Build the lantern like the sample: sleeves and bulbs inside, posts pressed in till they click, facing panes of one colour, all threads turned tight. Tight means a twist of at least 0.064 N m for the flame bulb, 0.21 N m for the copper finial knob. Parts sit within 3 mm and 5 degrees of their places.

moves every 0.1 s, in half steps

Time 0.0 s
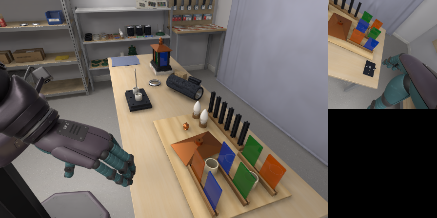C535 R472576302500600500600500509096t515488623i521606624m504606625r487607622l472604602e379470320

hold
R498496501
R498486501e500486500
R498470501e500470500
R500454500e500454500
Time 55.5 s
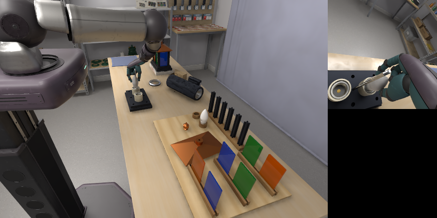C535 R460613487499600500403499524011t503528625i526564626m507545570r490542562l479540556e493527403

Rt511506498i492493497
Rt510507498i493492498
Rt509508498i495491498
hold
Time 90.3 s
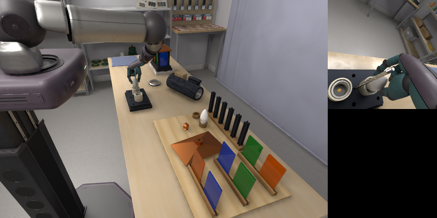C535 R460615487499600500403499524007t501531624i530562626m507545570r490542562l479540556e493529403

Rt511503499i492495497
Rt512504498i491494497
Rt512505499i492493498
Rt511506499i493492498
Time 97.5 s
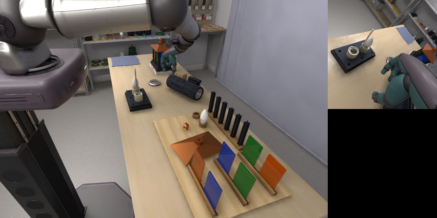C535 R510590461499600500434499575030t515516625i515577625m507544574r490541566l479539560e504511365

R601518418500548500500
R596518416500550500500
R589518416501550497500
R585520415501550497500
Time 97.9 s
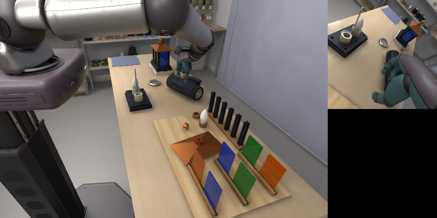C535 R525593449499600501455499589030t515516625i515577625m507544574r490541566l479539560e503510352

R579520416499550498500
R574520415500550500500e488500434
R572518414500548500500
R568520415500548500500
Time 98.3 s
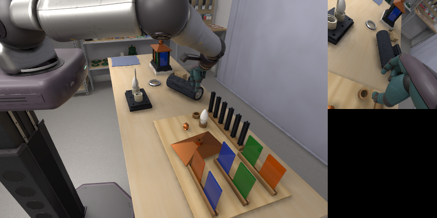C535 R540597434500600501486499599030t515516625i515577625m507544574r490541566l479539560e502509341

R565522414499548498500
R557538421499546498500
R546564431499540498500
R530576452500528500500
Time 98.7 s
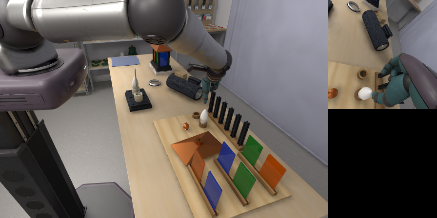C535 R549605421500600500512500599030t515516625i515577625m507544574r490541566l479539560e500510334

R517572471500516500500
R506550487
R501526496
hold
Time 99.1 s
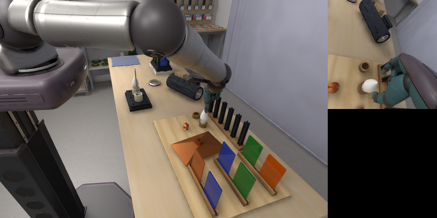C535 R551613418500600500517500599030t515516625i515577625m507544574r490541566l479539560e500516333

hold
hold
R497514499
R497528499
R498544501500502500500
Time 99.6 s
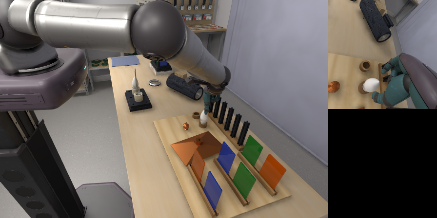C535 R551616418500600500517500599030t515516625i515577625m507544574r490541566l479539560e500517334

R500550500
R500548500
R497540499
R497524499
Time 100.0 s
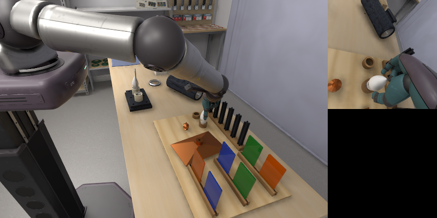C535 R551624419500600500517500598030t515516625i515577625m507544574r490541566l479539560e500524335

R497512499
hold
Rt500506500i500495500
hold
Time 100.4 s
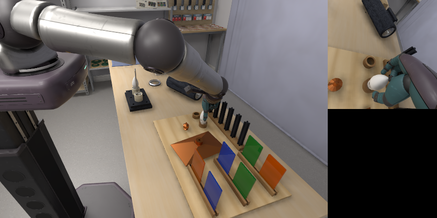C535 R551625419500600500517500598026t515518625i515575625m507544574r490541566l479539560e500525336

Rt500506500i500495500
Rt500505500i500495500
Rt500505500
Rt500505500i500495500
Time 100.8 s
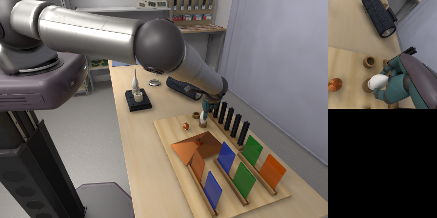C535 R551625419500600500517500598018t515524625i515570625m507544574r490541566l479539560e500525336

Rt500505500i500495500
Rt500504499i500496499l500500499
Rt501508498i501492498m500500498r500500498l500500498
Rt501512497i502489497m500500497r500500497l500500497
Rt501511497m500500497
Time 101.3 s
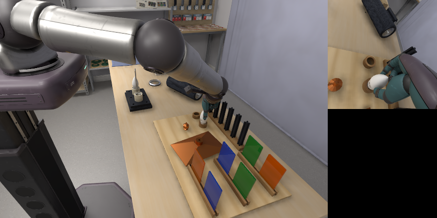C535 R551625419500600500517500598015t515526625i515569625m507544572r490540564l479539558e500525336

Rt501512497i502488497m500500497r500500497l501500497
Ri501488497m500500497r500500497
Rm500500497l501501498
Rm500500497r500500497l500500498
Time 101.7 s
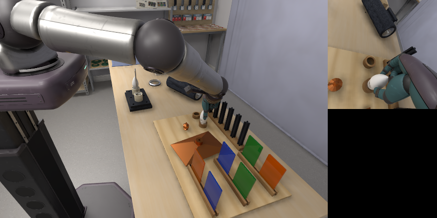C535 R551625419500600500517500598015t515526624i515568625m507544568r491540561l479540555e500525336

hold
Rm500500497r499500497l500500498
R497486499
R498466501
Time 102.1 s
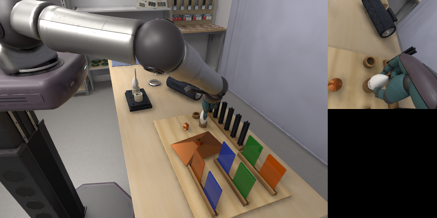C535 R551625419500600500517500598015t515526624i515568625m507544565r490540558l479540553e500525336

R494436506498502501500m500501498r500501499l500501499e500452494
R486406515500504500500e499420498
R469394534500510500500e499398511
R450398558500516500500r500501499l500501499e497378533
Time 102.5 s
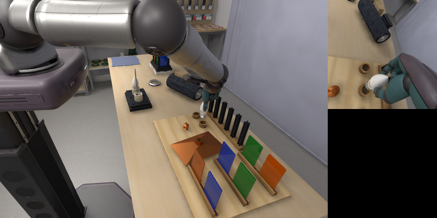C535 R550612421500600500520500598015t515526624i515568625m507545563r490541557l478541552e500513335

R428416578500522500500
R413430590500524500500
R402440591500526500500t500512497r500502499
R395444587500528500500
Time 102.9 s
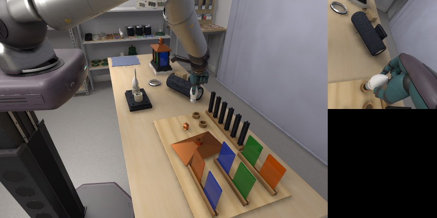C535 R536599435500600500532500595015t515526624i515568625m507545563r490542556l478542551e498489349

R391446582500528500500
R389444577500528500500
R386444569500528500500
R384444563500528500500
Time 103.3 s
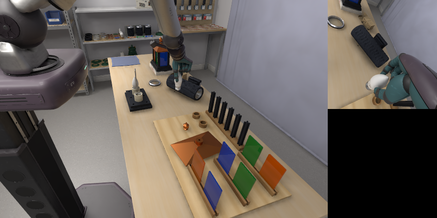C535 R518591449500600500547500588015t515526624i515568625m507545563r490543556l478542551e485466378

R381442558502526499500
R377442555502526499500
R376442551502526499500
R378446544500524500500
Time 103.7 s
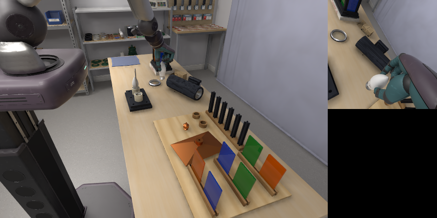C535 R498581458500600501561500580015t515526624i515568625m507545563r490543556l478542551e459452399

R380450539500522500500e331460563
R388456532500520500500e338472546
R393462528500518500500e339482537
R400488524500518500500e358502541
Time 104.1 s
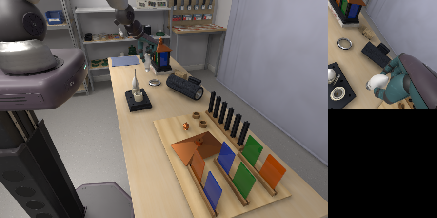C535 R479574465500600501570500571015t515526624i515568625m507545563r490543556l478542551e431447408

R405530520500516500500e387526554
R429578514500512500500e448550569
R458614506e511570581
R484630501e554584583
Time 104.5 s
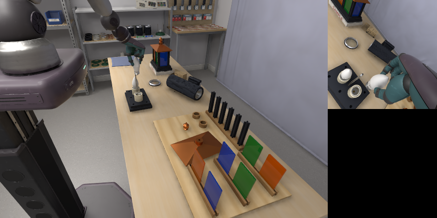C535 R466583468500600501575499566015t515526624i515568625m507545563r490543556l478542551e419453419

R495632498e570592579
R499614498500500500500e560586564
R497586497e542570549
R497552499
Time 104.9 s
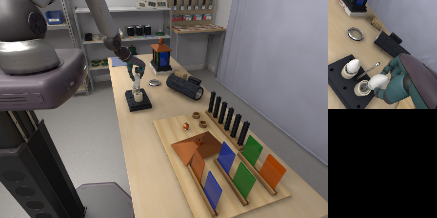C535 R466602468500600500576500566015t515526624i515568625m507545563r490543556l478542551e429467430

R497526497
hold
hold
hold
R499498498
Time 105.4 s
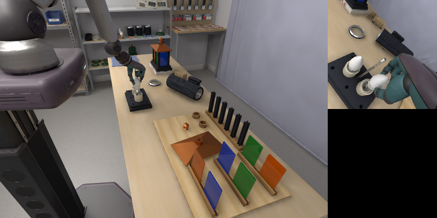C535 R466607468500600500576500565015t515526624i515568625m507545563r490543556l478542551e431470432

R501500497502500499500
R501506497504500499500
R501510496506500498500
R501512496
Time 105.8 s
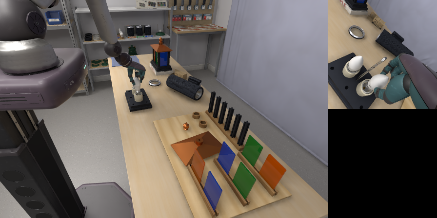C535 R466608468501600502576498566015t515526624i515568625m507545563r490543556l478542551e433471432

R501512496
R499512498
R499514498
R499514498
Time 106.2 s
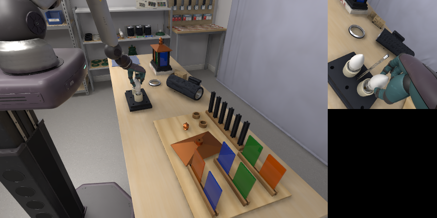C535 R466610467501600503576497565015t515526624i515568625m507545563r490543556l478542551e434473433

R499514498
R499512498
R499514498
R499514498
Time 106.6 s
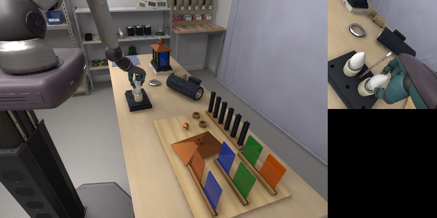C535 R466613467501600503576497565015t515526624i515568625m507545563r490543556l478542551e435475435

hold
R499498498
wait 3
Rt502512497
hold
Rt501509498i501491498
Rt500501500i500499500m500500502r500500501l500500501
Rt500495500i500505500r500499502l500499502
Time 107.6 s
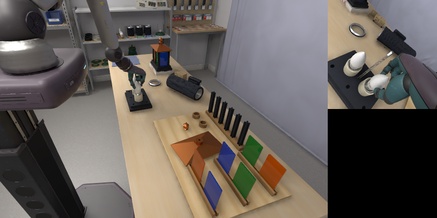C535 R466613468501600503576497565017t515525624i515569625m507545564r490543556l478542551e435476435

Rt496496500i503504500m500500503r500499503
Rt490499500i510501500l501499502
Rt484505500i515495500m500500502r500500502
Rt484509500i515492500m500500502l501500502
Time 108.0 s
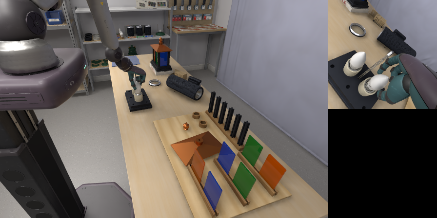C535 R466613468501600503576497565017t502524625i528569625m507545567r490542559l478541554e435476435

Rt491509500i508492500r500500501
Rt500509500i500491499m500500502r500500501l500500501
Rt507510500i495490498
Rt508510499i494490497
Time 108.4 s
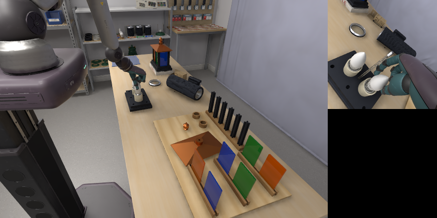C535 R466613468501600503576497565004t498534625i532562625m507545569r490542560l478541555e435476435

Rt508505500i495493498r500500501l500500501
Rt508504500i494493498
Rt509503500i493494498
Rt511504499i493494498
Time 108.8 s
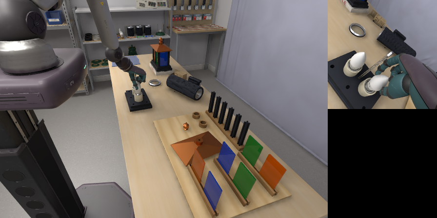C535 R466613468501600503576497565009t501531625i528565626m507545569r490542561l478541556e435476435

Rt511505498i492494497m500500501
Rt512506498i492493497
Rt511507498i492492497
Rt510508498
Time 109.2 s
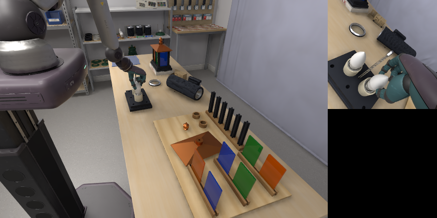C535 R466613467501600503576497565016t511526625i518568625m507545570r490542561l478541556e435476435

Ri497491498
R497498499t503499500i498501500
Rt501496500i499504500
Rt499496499i501504499
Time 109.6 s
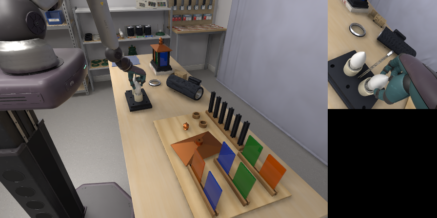C535 R466613468501600503576497565020t514523625i515571625m507545570r490542561l478541556e435476435

Rt493499499i507501499
Rt486503500i513497500
Rt484508500i516493500
Rt488509500i511491500
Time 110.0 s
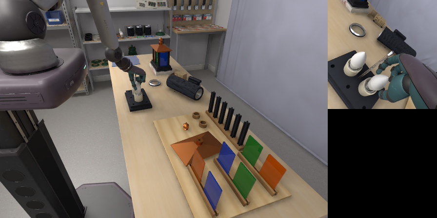C535 R466613468501600503576497565015t498526625i531568625m507545570r490542561l478541556e435476435

Rt497509500i504492500
Rt505510500i497491499
Rt508510499i494490498
Rt508506500i494492498
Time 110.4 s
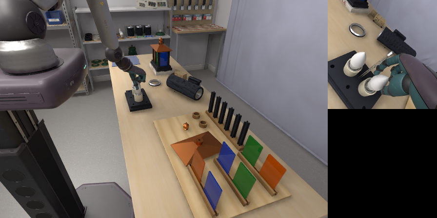C535 R466613468501600503576497565005t498534624i532563625m507545570r490542561l478541556e435476435

Rt508504500
Rt509504500i494493498
Rt510504499i493494497
Rt511504498i491494497
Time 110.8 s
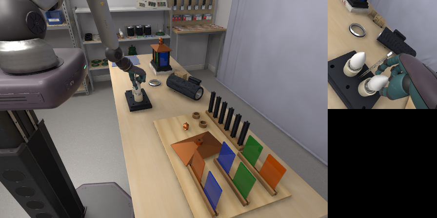C535 R466613468501600503576497565010t502530625i528566626m507545570r490542561l478541556e435476435

Rt512505498i491493497
Rt512506498i492492497
Rt511508498i494491498
Ri496490498
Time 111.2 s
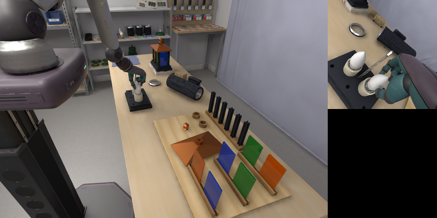C535 R466613467501600503576497565016t512526625i517569625m507545570r490542561l478541556e435476435

Rt503500500i497499500
Rt501497500i499502500
Rt500496499i500503499
R499500498t496497499i505502499
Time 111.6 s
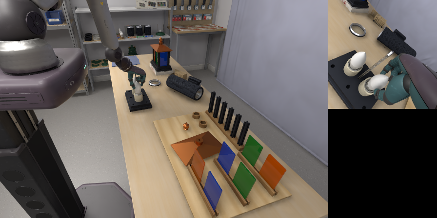C535 R466613468501600503576497565021t514523624i515572625m507545570r490542561l478541556e435476435

Rt489501500i511499500
Rt484506500i516494500
Rt485509500i514491500
Rt493509500i507491500
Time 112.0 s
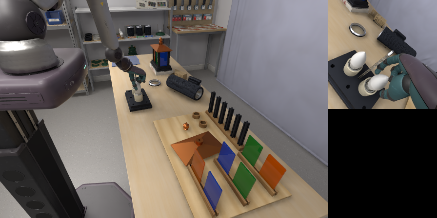C535 R466613468501600503576497565012t496528624i533566625m507545570r490542561l478541556e435476435

Rt502510500i499491499
Rt508511500i494490498
Rt509507500i493492498
Rt508505500
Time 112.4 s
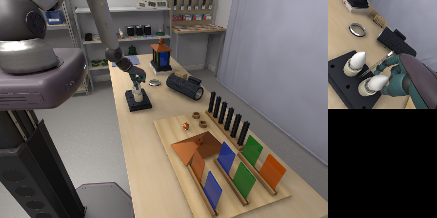C535 R466613468501600503576497565006t499533625i531563626m507545570r490542561l478541556e435476435

Rt509504500i494493498
Rt509505499i493493497
Rt510505498i492493497
Rt511505498i492493497
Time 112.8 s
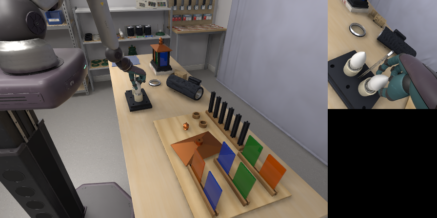C535 R466613468501600503576497565012t504529625i526567626m507545570r490542561l478541556e435476435

Rt511506498i492492497
Rt511508498i493491497
Rt509509498i494491498
Rt504500500i496499500
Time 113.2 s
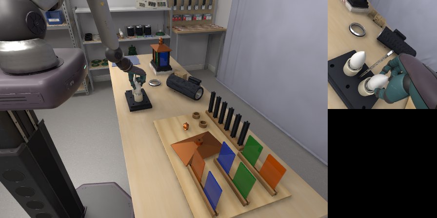C535 R466613467501600503576497565016t514526625i516569625m507545570r490542561l478541556e435476435

Rt501498500i498502500
Rt500496499i500504499
Rt498497499i502503499
Rt492499500i509500500
